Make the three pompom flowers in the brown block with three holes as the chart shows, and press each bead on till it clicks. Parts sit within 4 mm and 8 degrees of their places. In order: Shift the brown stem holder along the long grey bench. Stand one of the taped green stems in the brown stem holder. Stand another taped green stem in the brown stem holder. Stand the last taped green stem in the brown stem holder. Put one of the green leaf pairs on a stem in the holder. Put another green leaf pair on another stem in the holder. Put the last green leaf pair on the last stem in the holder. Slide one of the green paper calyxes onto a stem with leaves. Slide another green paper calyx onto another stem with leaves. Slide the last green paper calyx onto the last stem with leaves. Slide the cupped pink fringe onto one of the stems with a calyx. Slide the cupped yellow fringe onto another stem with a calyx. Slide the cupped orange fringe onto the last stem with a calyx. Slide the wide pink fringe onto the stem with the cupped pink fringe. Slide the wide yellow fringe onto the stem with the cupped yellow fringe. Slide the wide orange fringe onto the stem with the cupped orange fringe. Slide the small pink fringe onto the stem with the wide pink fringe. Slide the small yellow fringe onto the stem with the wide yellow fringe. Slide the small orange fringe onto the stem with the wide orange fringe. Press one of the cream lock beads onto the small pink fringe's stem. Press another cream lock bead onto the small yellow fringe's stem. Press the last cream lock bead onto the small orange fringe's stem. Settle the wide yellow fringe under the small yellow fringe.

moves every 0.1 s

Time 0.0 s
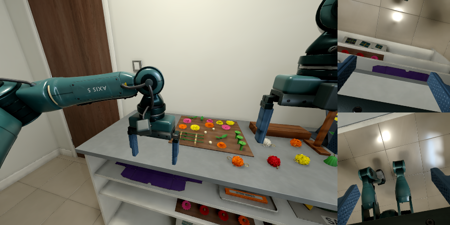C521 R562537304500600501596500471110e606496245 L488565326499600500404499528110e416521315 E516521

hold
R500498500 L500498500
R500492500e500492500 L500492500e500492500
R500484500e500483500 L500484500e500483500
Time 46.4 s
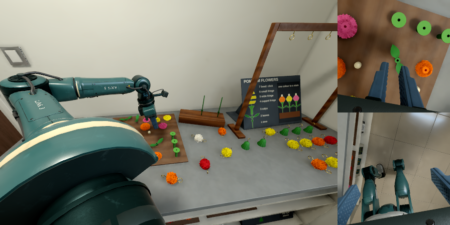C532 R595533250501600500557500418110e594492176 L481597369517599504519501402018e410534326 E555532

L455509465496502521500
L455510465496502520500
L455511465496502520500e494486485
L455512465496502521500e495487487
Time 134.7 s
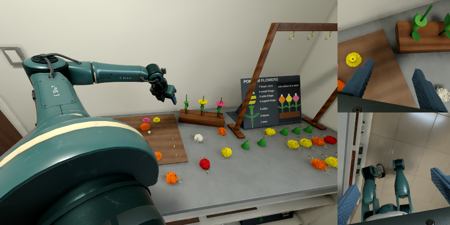C532 R595533250501600500557500418110e594492176 L497581402525582552590500456061e421523334 E555532

L449519485499488500500
L450520485499489501500
L450521485500489501500
L450521485500489500500
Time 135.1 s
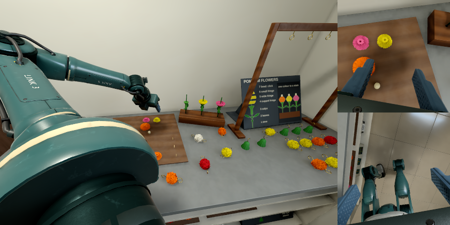C532 R595533250501600500557500418110e594492176 L475589395516582555596500472061e415511321 E555532

L450521485499489500500
L449521485499488501500
L451520485500488501500
L450520485500489501500
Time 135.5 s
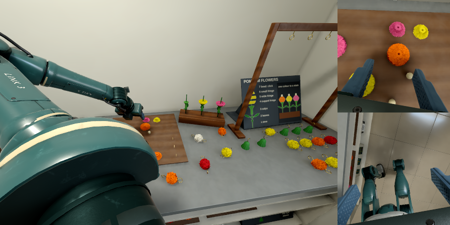C532 R595533250501600500557500418110e594492176 L454598389507582557599500489061e410509312 E555532

L450521484500489500500
L450521485500489500500
L451520485500489500500
L454518486499489501500
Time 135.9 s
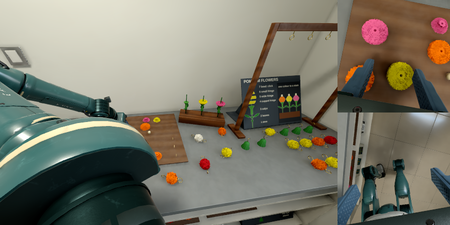C532 R595533250501600500557500418110e594492176 L433606382498582558600499505061e405512303 E555532

L464514489499492501500
L475510493500495500500
L488505496500497500500
hold
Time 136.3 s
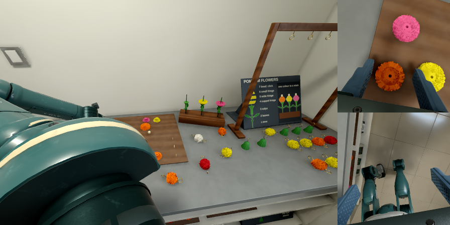C532 R595533250501600500557500418110e594492176 L422611378493582557599499513061e402514299 E555532

hold
hold
hold
hold
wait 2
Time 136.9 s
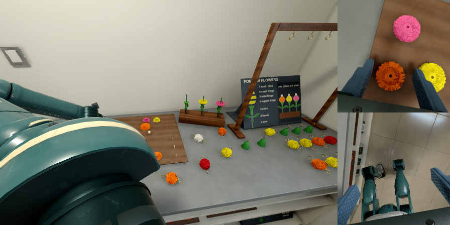C532 R595533250501600500557500418110e594492176 L422611378493582557599500514061e402514299 E555532

L501506500
L501513499
L501518499e495516505
L500518499e496515505
